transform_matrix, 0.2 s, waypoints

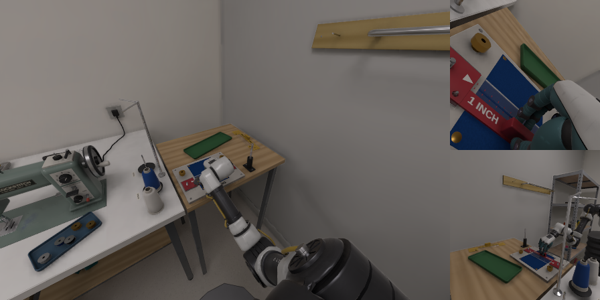R 541 -343 26, 21 -22 -95, 97 -8 23, 14, tips 15 31 125, 24 59 126, 6 61 126, -10 40 66, -22 39 60. Base. Head -38 35. Camera 62 -58 567, 65 -50 -58, -61 -79 0
matrix: 0.129 0.970 0.208 0.541 0.971 -0.082 -0.223 -0.343 -0.199 0.231 -0.952 0.026; gripper: 0.014; thumb: 0.015 0.031 0.125; index: 0.024 0.059 0.126; middle: 0.006 0.061 0.126; ring: -0.010 0.040 0.066; little: -0.022 0.039 0.060
base: 0.000 0.000 0.000
head: -0.657 0.609

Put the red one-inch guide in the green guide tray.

matrix: 0.129 0.970 0.207 0.541 0.971 -0.082 -0.223 -0.343 -0.199 0.230 -0.953 0.026; gripper: 0.000; thumb: 0.016 0.043 0.121; index: 0.022 0.053 0.123; middle: 0.006 0.053 0.123; ring: -0.010 0.040 0.064; little: -0.021 0.039 0.058
